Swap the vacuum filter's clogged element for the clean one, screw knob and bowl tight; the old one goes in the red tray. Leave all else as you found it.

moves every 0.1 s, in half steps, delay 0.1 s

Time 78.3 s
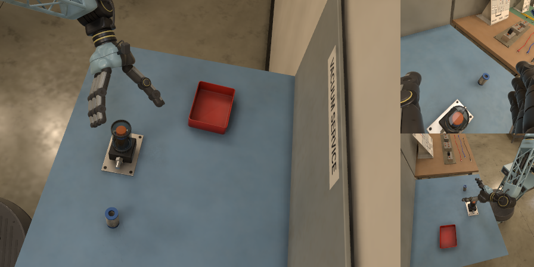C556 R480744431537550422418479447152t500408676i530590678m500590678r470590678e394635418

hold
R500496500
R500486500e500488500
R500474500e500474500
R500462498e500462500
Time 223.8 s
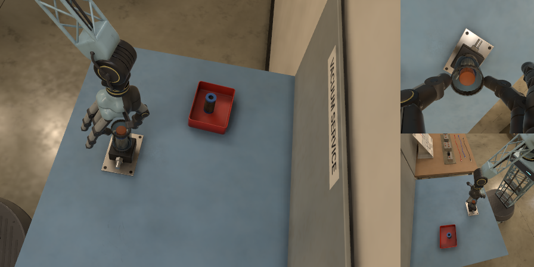C556 R473774436500600500407500464055t500460676i530598675m500538678r470598676e400615450

Rt500493500i500514492m500507500r500514492
Ri500516490r500516490
Rt500497500i500515490m500503500r500516490
R500500500500490500500i500513490r500513490
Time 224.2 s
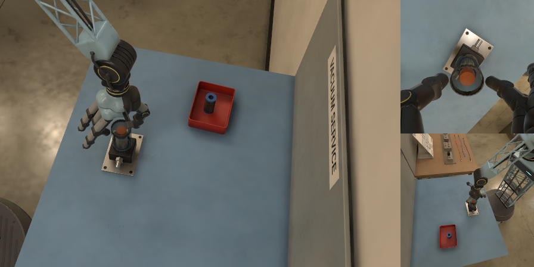C556 R473774436500600500407500464067t500454676i530611668m500544678r470610668e401615450

R500500500500460500500i500511491r500511491
R500500500500430500500i500508493r500505496
R500498500502410500500r500503497
R500498500502400500500i500502498r500505496
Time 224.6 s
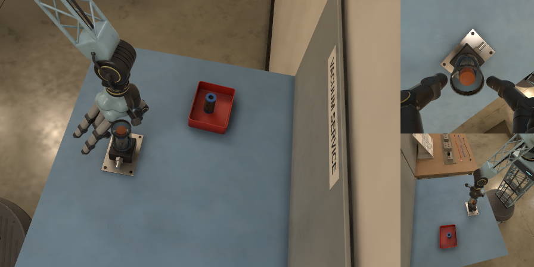C556 R473774436500600500427500432067t500454676i530623658m500544678r470620661e403613444

R500500498500396500500r500504496
R500500500500396500500
R500500500500396500500
R500498500502394500500
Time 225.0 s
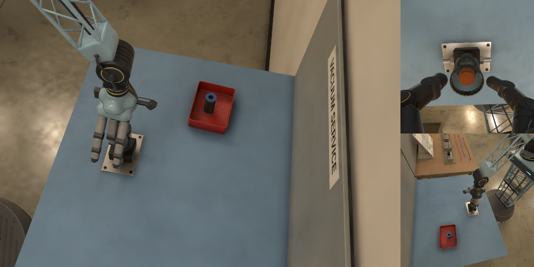C556 R473774436500600500497500400067t500454676i530624657m500544678r470624657e407610433

R498498500502392500500
R500498500500392500500
R500500500500392500500e521496441
R500500500500392500500
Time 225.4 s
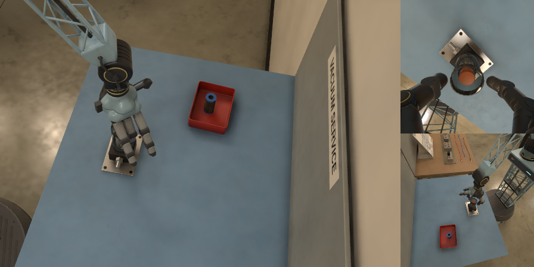C556 R473774436500600499572499431067t500454676i530624657m500544678r470625657e411608421

R500500498502392500500
R498500500502392502500
R498500500500392502500
R500500498500394500500
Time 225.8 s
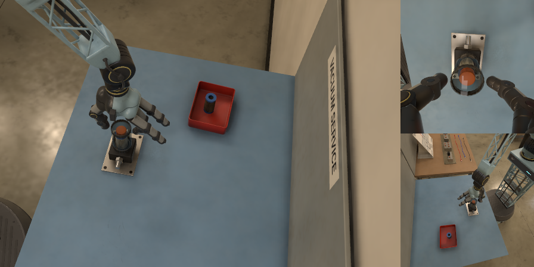C556 R473774436500600500600500507067t500454676i530624657m500544678r470625657e414608409

R500500498500394500500
R500500500500392500500
R500500500502394500500
R500498500502396500500
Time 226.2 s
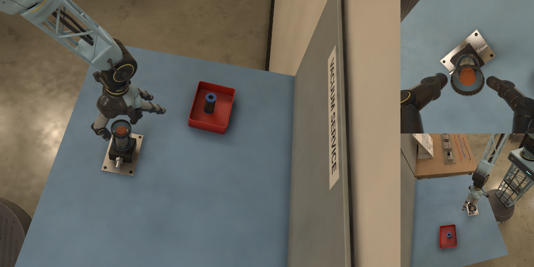C556 R473774436500600500562500579067t500454676i530624657m500544678r470625657e418610397

R500498498500398500500
R500500498500398500500
R500502500500400500500
R500500500500402500500
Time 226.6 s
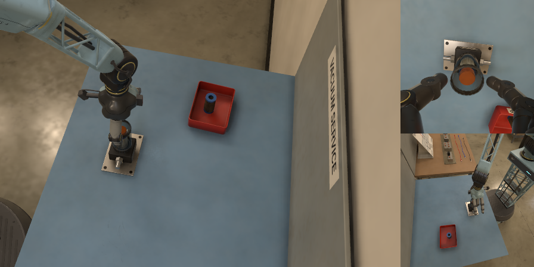C556 R473774436500600500487500599067t500454676i530624657m500544678r470625657e421613386

R500500500500402500500e517524444
R500500500500404500500
R500500498500406500500
R500500500500408500500
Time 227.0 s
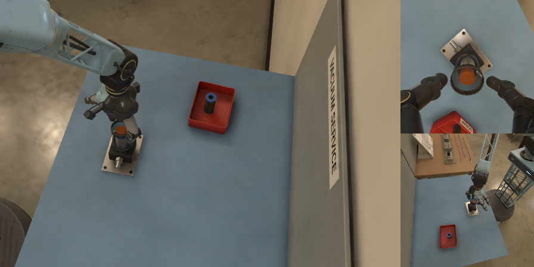C556 R473774435500600500423500564067t500454676i530624657m500544678r470625657e425619375

R500500502500408500500
R500500500500408500500
R500500500500410500500e513532452
R500500500500416500500t500504500m500497500
